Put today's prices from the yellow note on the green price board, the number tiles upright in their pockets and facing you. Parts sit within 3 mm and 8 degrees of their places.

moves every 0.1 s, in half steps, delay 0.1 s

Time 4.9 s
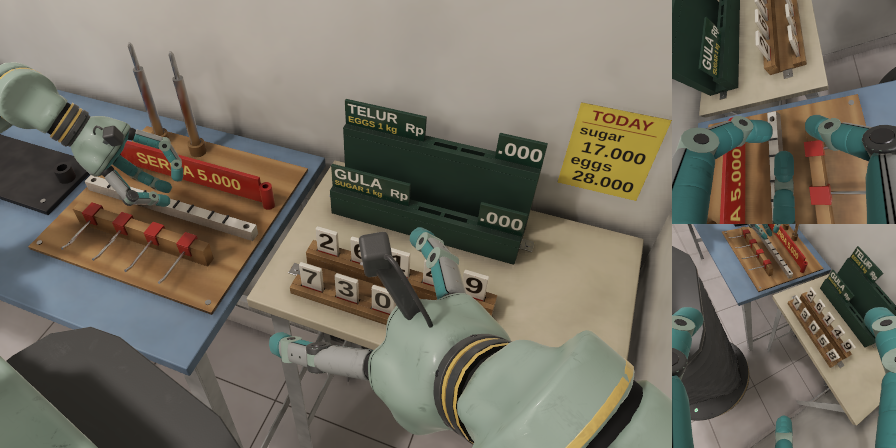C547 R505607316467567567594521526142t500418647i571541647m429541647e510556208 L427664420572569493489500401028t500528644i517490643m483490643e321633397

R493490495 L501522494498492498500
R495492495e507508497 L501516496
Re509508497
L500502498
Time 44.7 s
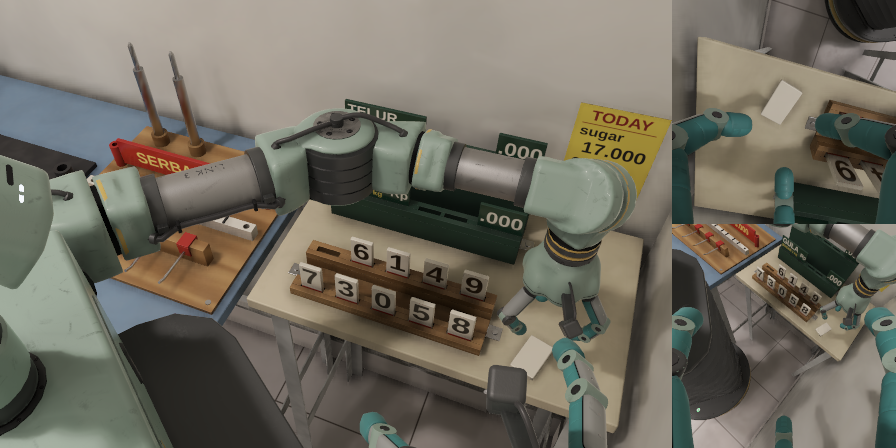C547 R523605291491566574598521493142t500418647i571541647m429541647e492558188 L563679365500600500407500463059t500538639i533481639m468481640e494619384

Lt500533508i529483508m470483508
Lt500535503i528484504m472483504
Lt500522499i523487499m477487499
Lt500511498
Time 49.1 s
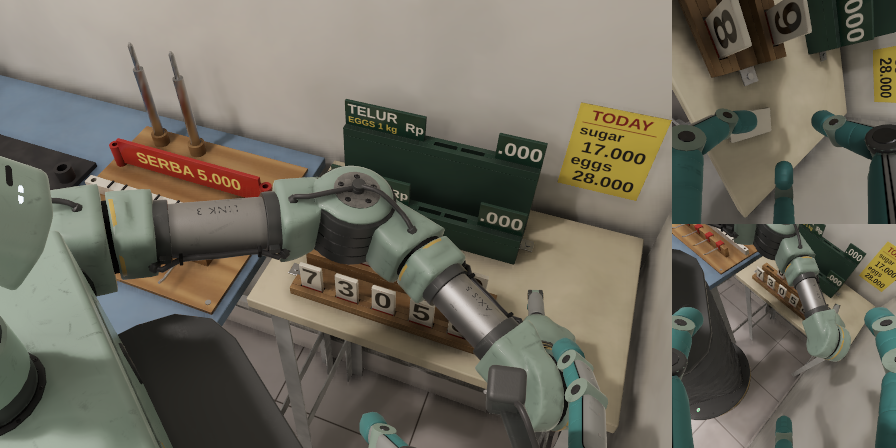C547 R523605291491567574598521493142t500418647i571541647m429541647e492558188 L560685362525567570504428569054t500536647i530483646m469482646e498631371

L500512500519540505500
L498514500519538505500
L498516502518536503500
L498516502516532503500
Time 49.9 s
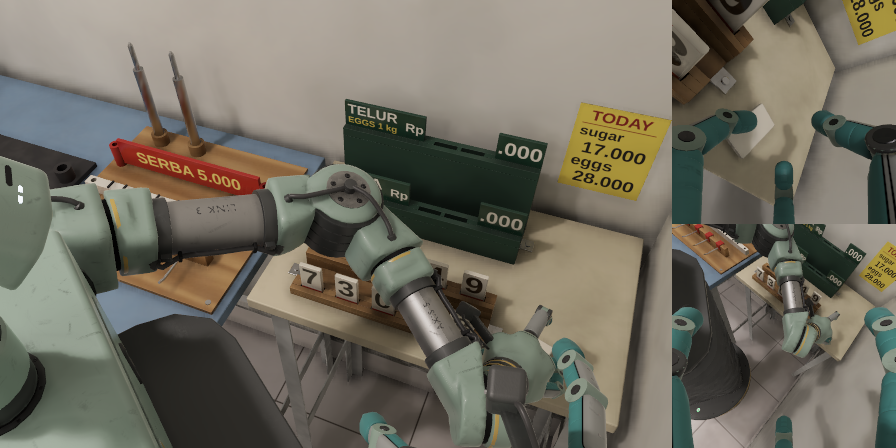C547 R523605291491566574598521493142t500418647i571541647m429541647e492558188 L561690362550555567531417546054t500536647i530483646m469482646e494636379

L495508503506510499500
hold
hold
hold
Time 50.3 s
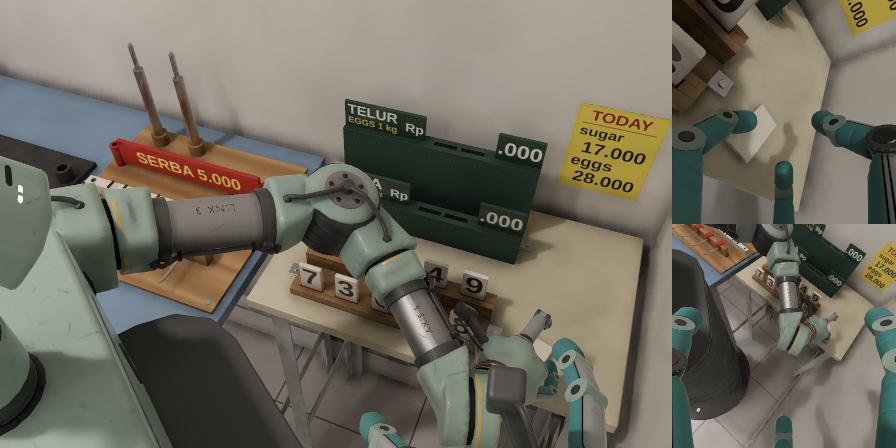C547 R523605291491566574598521493142t500418647i571541647m429541647e492558188 L561692363554553565534415541054t500536647i530483646m469482646e493637380

L496516501
L494534501500502500500
L492546499
L494540499
L494526499
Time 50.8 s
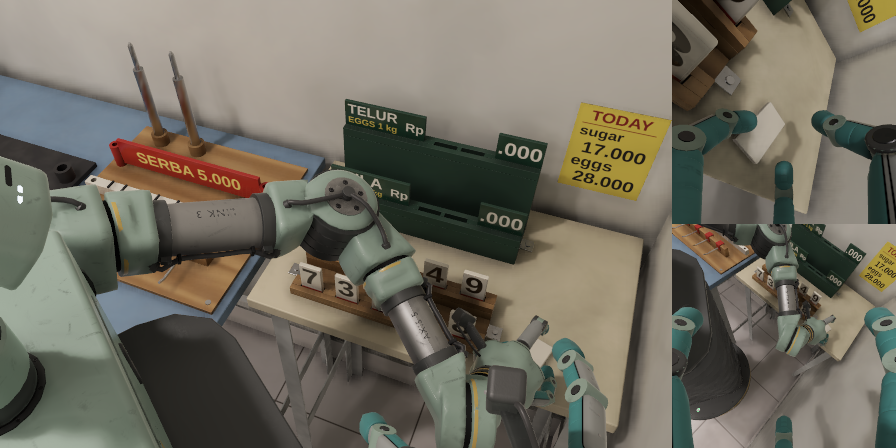C547 R523605291491566574598521493142t500418647i571541647m429541647e492558188 L561696363554553565534415540054t500536647i530483646m469482646e492640380

hold
hold
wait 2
L498500500
L498504500
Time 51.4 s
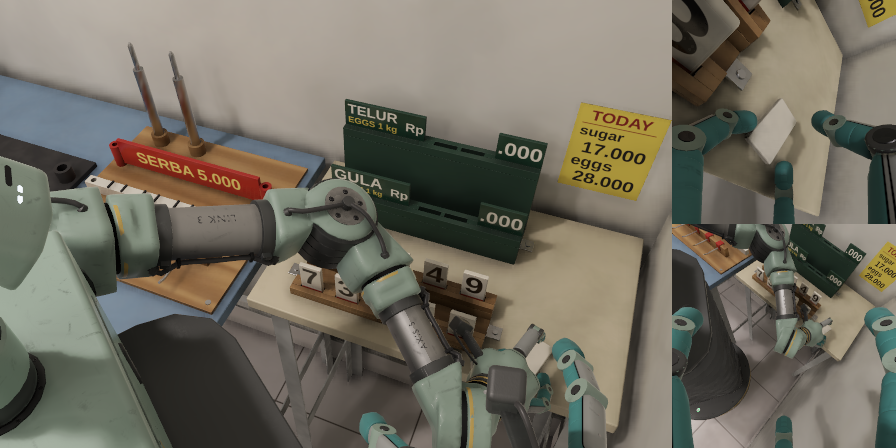C547 R523605291491566574598521493142t500418647i571541647m429541647e492558188 L560700363555553565534415540054t500536647i530483646m469482646e492642379

L498506500
L496506501
L498504502
L498506502
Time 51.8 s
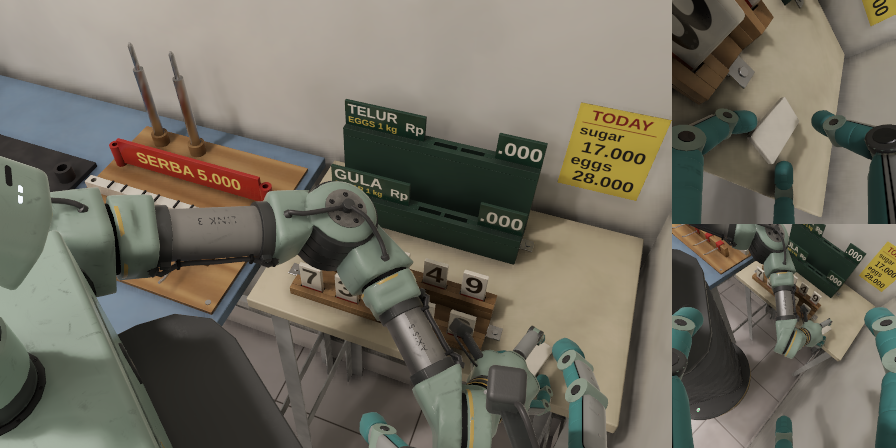C547 R523605291491567574598521493142t500418647i571541647m429541647e492558188 L560701362554553565534415541054t500536647i530483646m469482646e492643379

L498506502
L496506499
L496508501
L498496502i500497501
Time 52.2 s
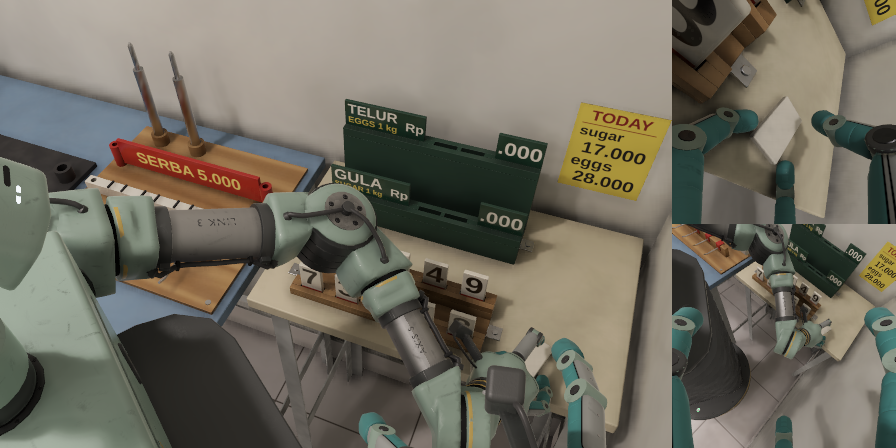C547 R523605291491566574598521493142t500418647i571541647m429541647e492558188 L560702362555553565534415540053t500536647i531484646m470484646e492644378

Lm499496501
Li500495501
Lm499496501
hold
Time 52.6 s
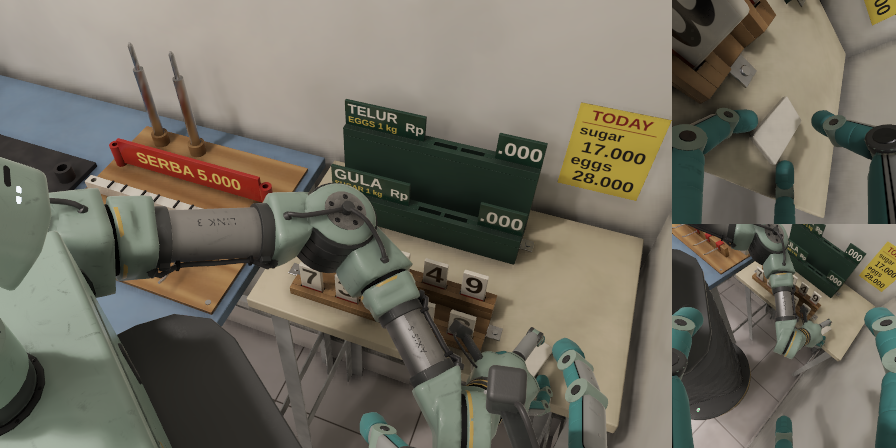C547 R523605291491567574598521493142t500418647i571541647m429541647e492558188 L560702363555553565534415541054t500536647i531483647m470483646e492644378

Li500497500
L496500499t500498500i498500500m502500500
L496502499t500493498i491505498m509504498
L496504499t500487496i484509494m516509494
Lt500482494i479512491m521512491
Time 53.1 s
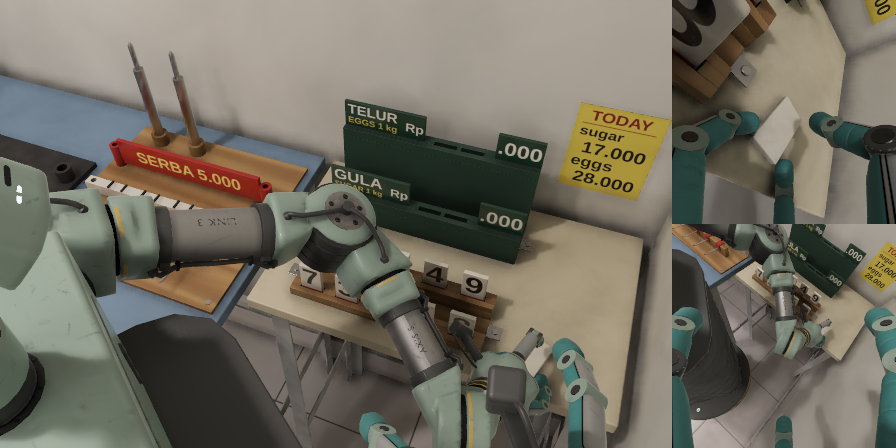C547 R523605291491566574598521493142t500418647i571541647m429541647e492558188 L560702362555553565534415541045t500531646i526485646m474485646e492644378

L498500502t500503501i502497501m497498501
Li504494503m496494503
Lt500511504i505492503m495492503
Li503494502m497494502
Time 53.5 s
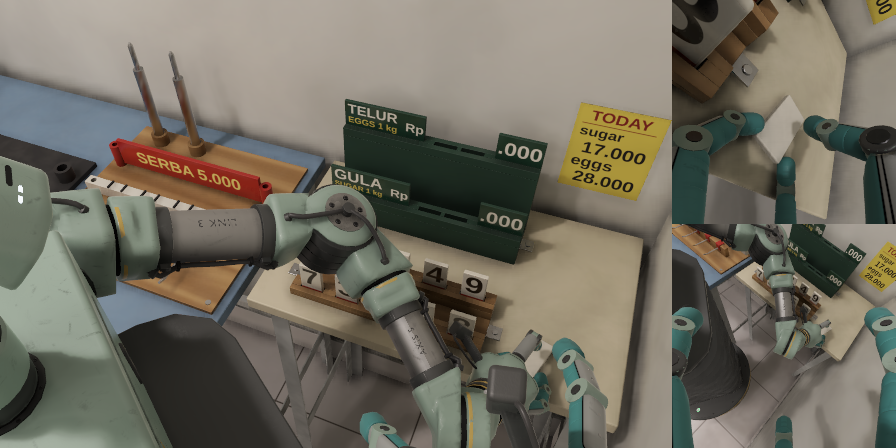C547 R523605291491566574598521493142t500418647i571541647m429541647e492558188 L560703363555553565534415540043t500530646i526487646m473487646e492644378

Li503494501
Lm498494501
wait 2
L496504499t500498500i498500500m502500500
L496506499t500493498i491504497m509505497
Lt500487495i483509493m517509493
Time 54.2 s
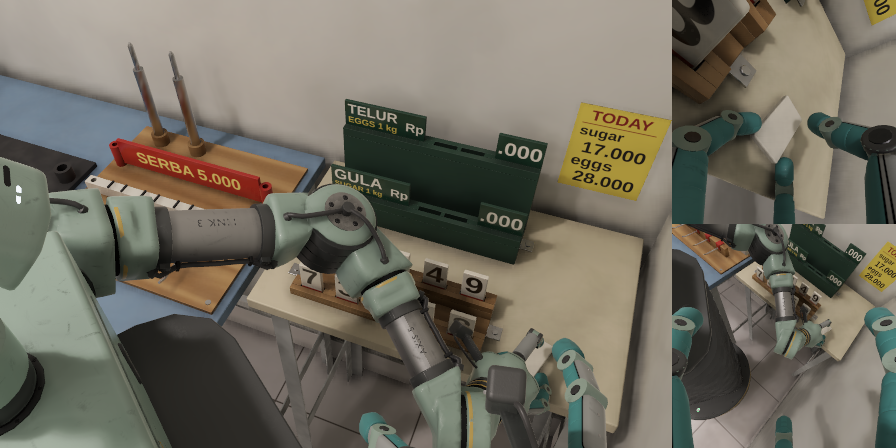C547 R523605291491566574598521493142t500418647i571541647m429541647e492558188 L561702363555553565534415540046t500531647i527485647m473485647e492644378

L496504501t500484494i479510491m520510491
Lt500504502i500496501m499496501
Li502494502m498494502
Li502493502m498493502
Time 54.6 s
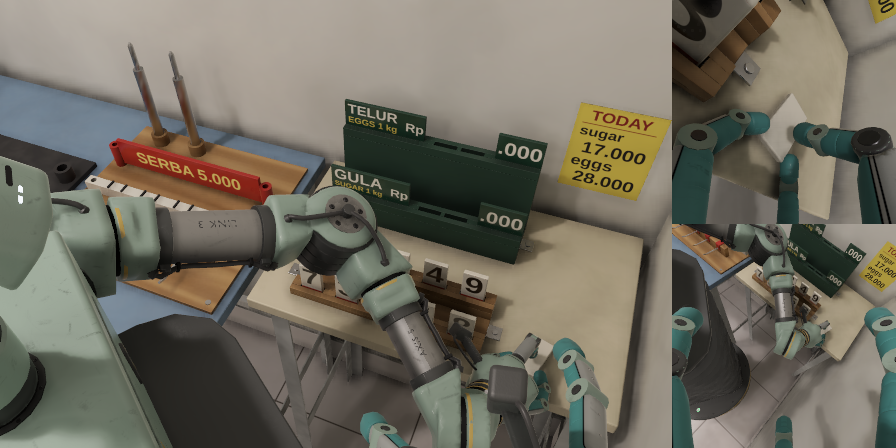C547 R523605291491566574598521493142t500418647i571541647m429541647e492558188 L560704363554553565534415541031t500518642i524491645m475492645e492645378

L496500499i501493501m499493501
Li500493501m500493501
Li500493501m500493501
Li500493501m501492501
Li499492501
Lt500498500i497498500m504498500
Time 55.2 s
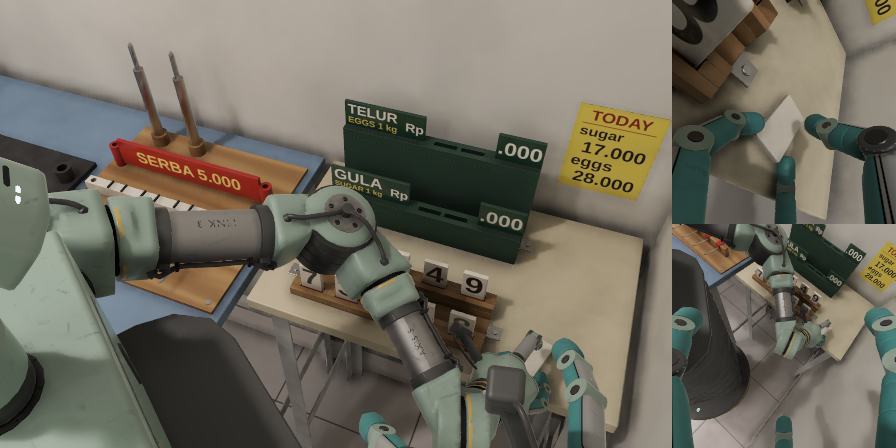C547 R523605291491566574598521493142t500418647i571541647m429541647e492558188 L561703363555552565534415540042t500529647i526487646m474487647e492644378

L496506499t500492498i490503497m510503497
L496508499t500487495i483508493m517508493
L496508501t500485493i478509490m521509490
Lt500505502i498497501m501496501
Li499495502m500495502
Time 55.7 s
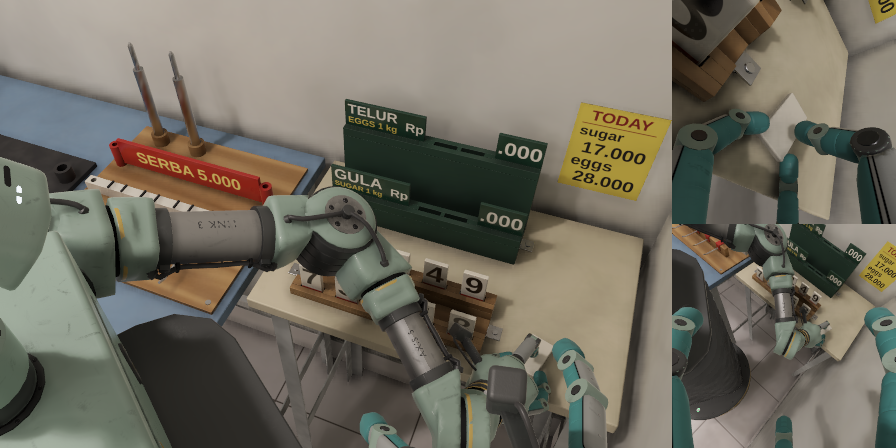C547 R523605291491566574598521493142t500418647i571541647m429541647e492558188 L560704362555553565534415540028t500517642i524492645m476493645e492645378

Li498492502m502491502
Li498494501m502494501
Li498493501m502493501
L496504499i497493501m503493501
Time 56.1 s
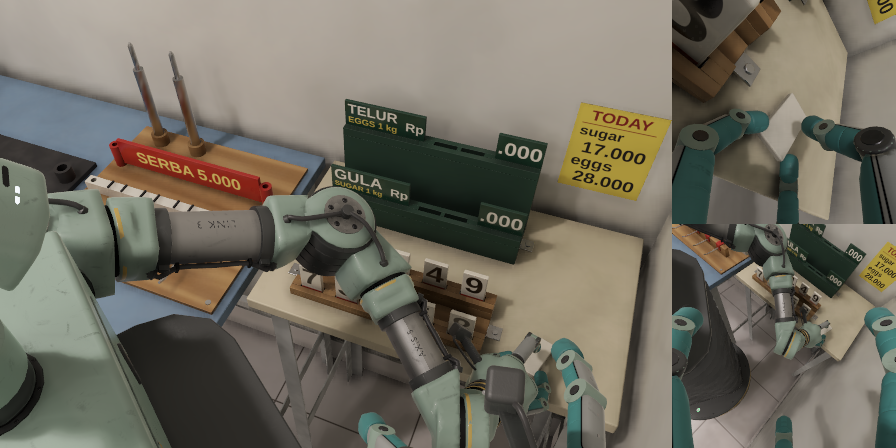C547 R523605291491566574598521493142t500418647i571541647m429541647e492558188 L560703363555552565534415540037t500526647i525491647m475491647e492645378

Li497492501m503492501
Li497492501m504492501
Li496491500m504491500
L496504499i496491500m504491500
L496500499i495490500m505490500
L496498499i495490500m505490500
L494496499i494490500m506490500
L494496499
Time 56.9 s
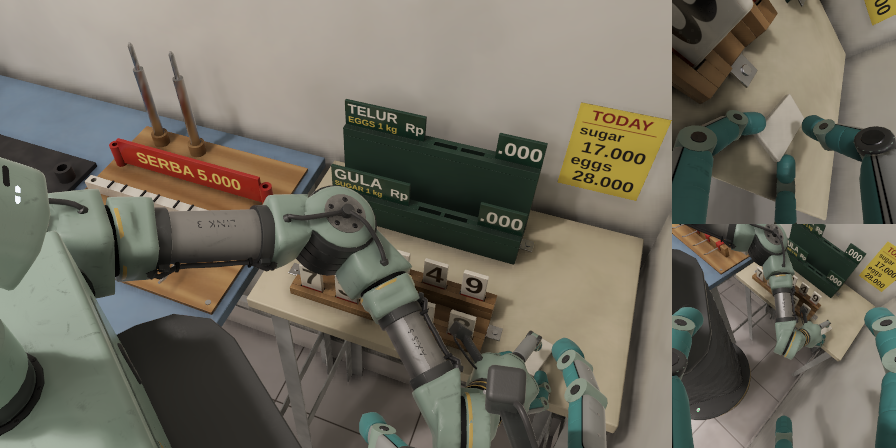C547 R523605291491567574598521493142t500418647i571541647m429541647e492558188 L561703363555552565534415540039t500526647i525487647m475487647e492644378

L494496499i493492499m506492499
L494494499m507494499
L494492499i493495498m507495498
L494488499i493497498m508497498
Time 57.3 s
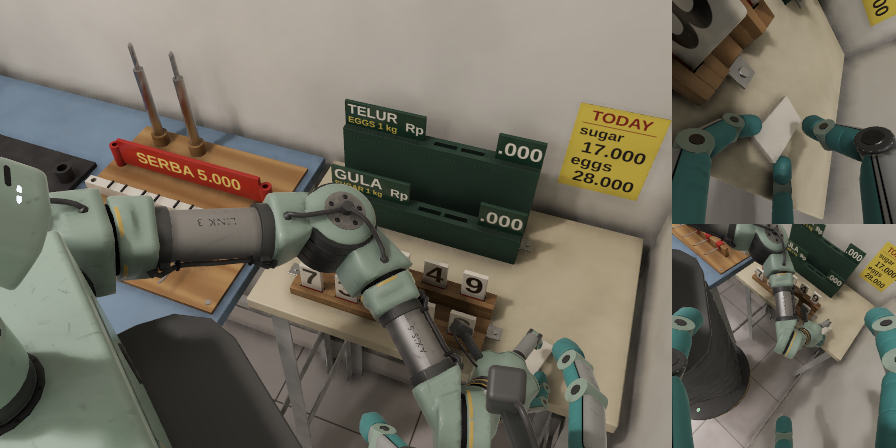C547 R523605291491566574598521493142t500418647i571541647m429541647e492558188 L561702363555552565534415540041t500526647i525483648m475483648e492644378

L496486499i492499498m508499498
L498482500i491500498m509500498
L498480500i490501497m509501497
L498484500i490502497m510502497
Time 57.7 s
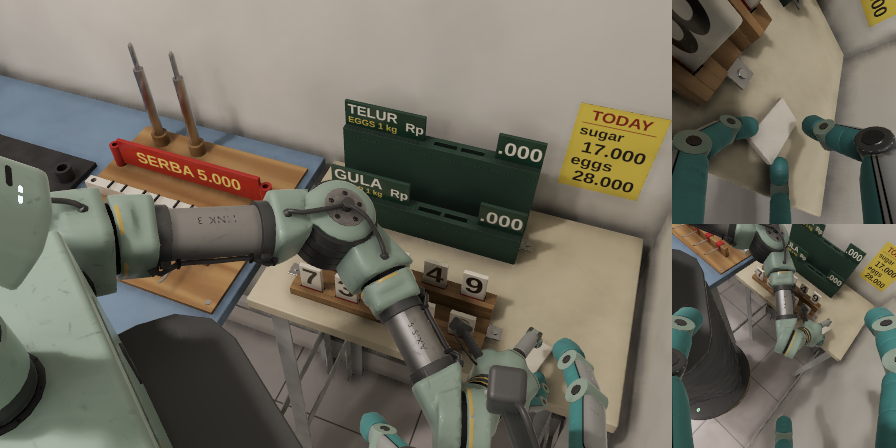C547 R523605291491566574598521493142t500418647i571541647m429541647e492558188 L560700363555553565534415540044t500526647i525480648m475480648e492643379

Li489504497m510503497
Lm510504497
Li489505496m511505496
Li489506496m511506496
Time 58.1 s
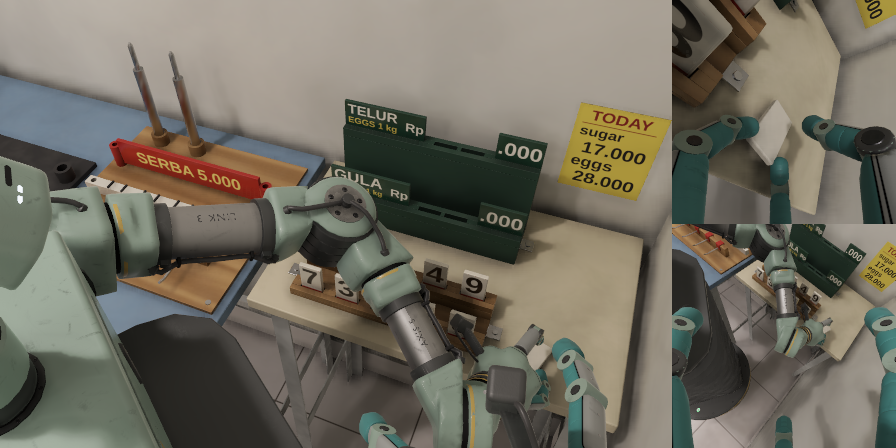C547 R523605291491566574598521493142t500418647i571541647m429541647e492558188 L560699363554553565534415541043t500527647i524481648m475481648e492642379

Li489507496m511507496
Li489507496m512507496
Lm512506496
hold
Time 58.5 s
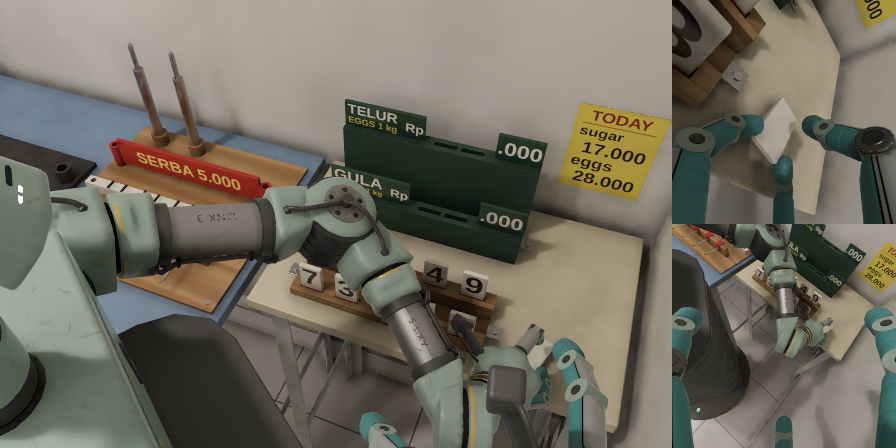C547 R523605291491567574598521493142t500418647i571541647m429541647e492558188 L560699363554553565534415541039t500527647i524486647m475486647e492642379

Li488503496
Lm512503496
L496492501i487503496
L496476501m513502496
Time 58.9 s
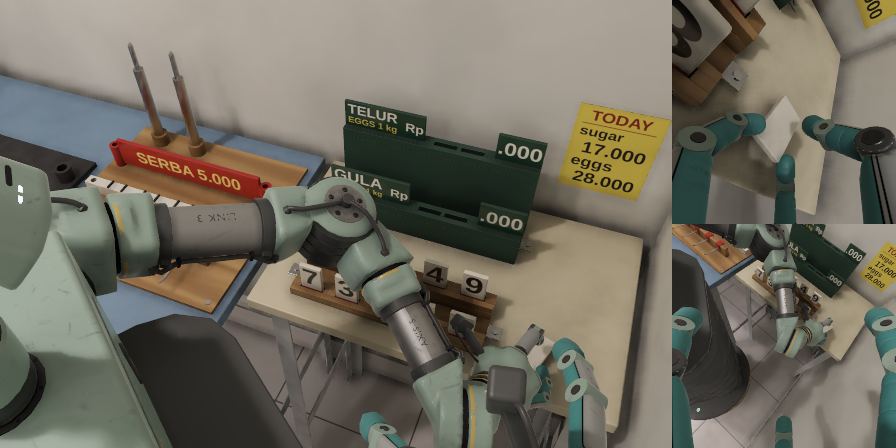C547 R523605291491567574598521493142t500418647i571541647m429541647e492558188 L560699363555553565534415541038t500527647i524487647m476488647e492642379

L496456501
L498436500498500502500i487502496
L497420504493500503500m514501496
L499410516487498506500
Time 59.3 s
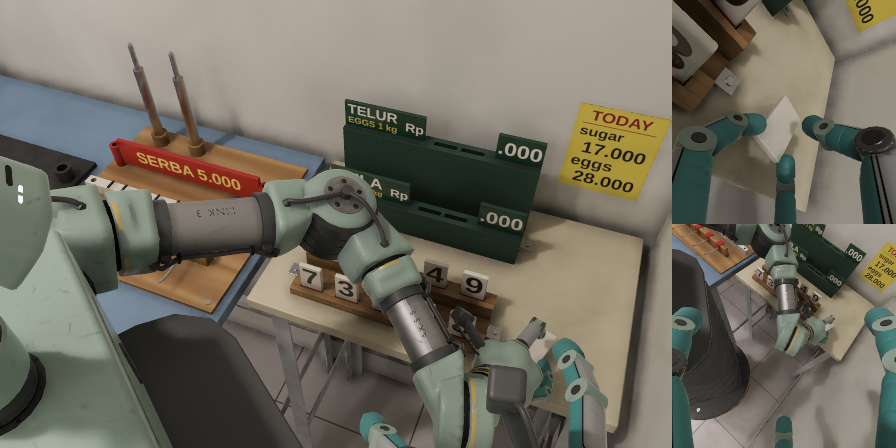C547 R523605291491567574598521493142t500418647i571541647m429541647e492558188 L560693363554553565534415541038t500527647i524488647m476488647e492639381

L497406530480498509500i486501496
L488406545476498510500m514501496
L476410555474498512500
L463416563471496515500m515501496
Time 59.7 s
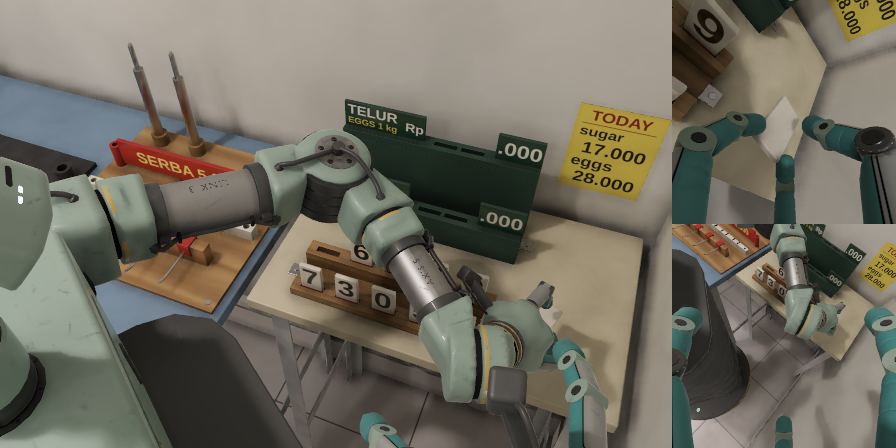C547 R523605291491566574598521493142t500418647i571541647m429541647e492558188 L560678366551562559538421549038t500527647i524487647m476487647e491628389

L452426567469496517500i485501495
L442436569466496519500m515501495
L433444570464496518500
L427452569464494520500
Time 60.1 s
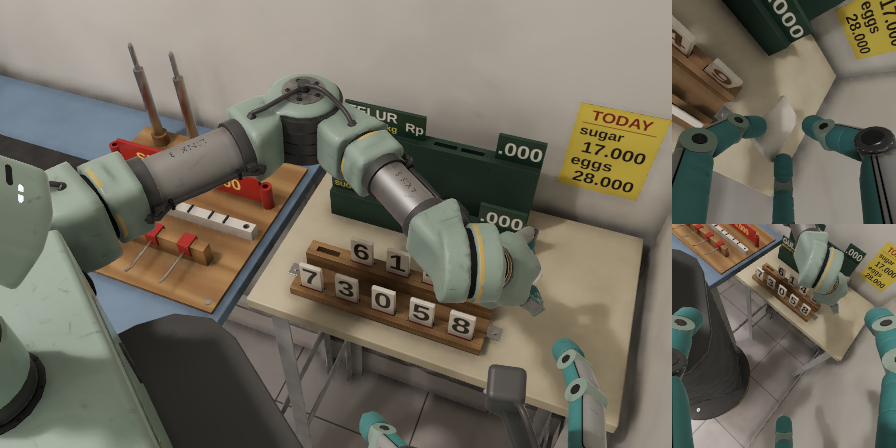C547 R523605291491566574598521493142t500418647i571541647m429541647e492558188 L553666377544576548543435563036t500527647i522487646m478486647e482617403

L425458568462494520500m513502495
L422468568462494522500i487501496
L419472569462494522500m513503495
L417480569463494524500
